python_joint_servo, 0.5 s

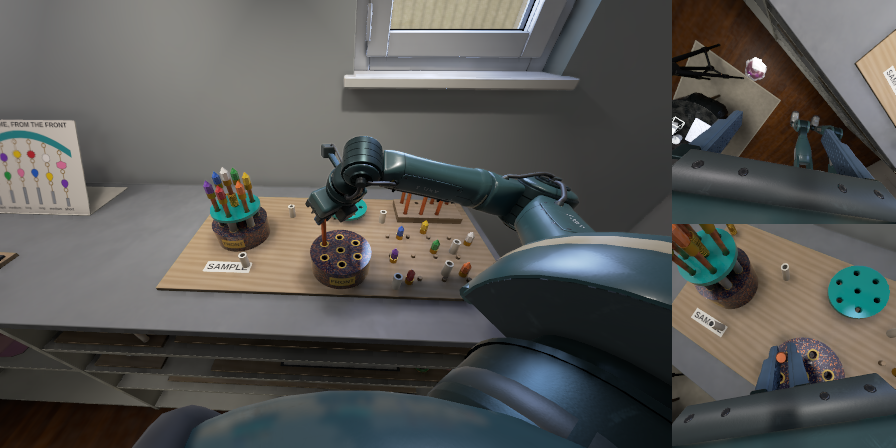R joints 61 62 -57 125 -121 83 49, 475 -238 152, 52 8 -85, 15 -99 0, 11. L joints -33 131 38 86 123 -90 21, 466 368 296, 0 0 -100, 0 -100 0, 110. Torso joints 401. Base. Head -32 40. Camera 101 -44 489, 65 -40 -65, -52 -85 0
right.servo_j([1.073, 1.076, -0.989, 2.180, -2.106, 1.440, 0.853])
right.gripper.move(0.011)
left.servo_j([-0.584, 2.278, 0.669, 1.501, 2.145, -1.569, 0.358])
left.gripper.move(0.110)
torso.move(0.401)
base.move(0.000, 0.000, 0.000)
head.move(-0.552, 0.704)

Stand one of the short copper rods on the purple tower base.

right.servo_j([1.038, 1.081, -1.005, 2.173, -2.133, 1.405, 0.854])
right.gripper.move(0.000)
left.servo_j([-0.588, 2.283, 0.671, 1.495, 2.147, -1.570, 0.356])
